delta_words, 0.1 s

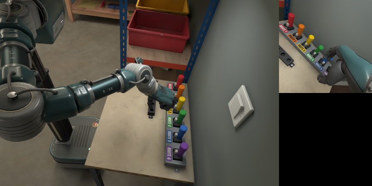R 122 565 429, 0 100 0, 99 0 13, 54, tips 15 12 124, 24 81 126, 6 81 125, -10 40 66, -21 39 60. Base. Camera 786, 5 75 66, 100 -7 0

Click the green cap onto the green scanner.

done
